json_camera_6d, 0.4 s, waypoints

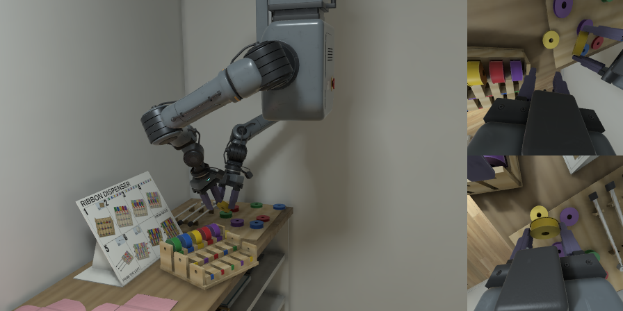R -32 191 1829, -22 98 -3, -74 -15 65, 56. L -73 172 1701, 31 84 45, 65 -53 55, 37. Base. Camera 677, -3 -98 -20
{"right": {"position": [-0.032, 0.191, 1.829], "rotation": [-0.631, -0.165, -0.758, -0.744, -0.146, 0.652], "gripper": 0.056}, "left": {"position": [-0.073, 0.172, 1.701], "rotation": [-0.694, -0.120, 0.710, 0.650, -0.529, 0.546], "gripper": 0.037}, "base": [0.000, 0.000, 0.000]}

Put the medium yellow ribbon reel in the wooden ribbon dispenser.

{"right": {"position": [-0.041, 0.197, 1.758], "rotation": [-0.646, -0.320, -0.693, -0.695, -0.128, 0.708], "gripper": 0.047}, "left": {"position": [-0.072, 0.161, 1.719], "rotation": [-0.692, -0.121, 0.711, 0.601, -0.642, 0.476], "gripper": 0.037}, "base": [0.000, 0.000, 0.000]}
